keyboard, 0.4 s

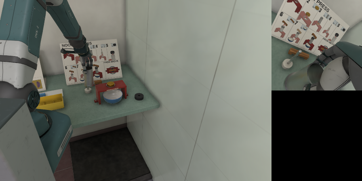R -273 480 969, 0 100 1, 9 -1 100, 46, tips 15 15 124, 21 76 125, 4 77 125. Base. Camera 1525, 1 54 84, 100 -2 0

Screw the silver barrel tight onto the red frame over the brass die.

> d85 r14 w19 e8 x15
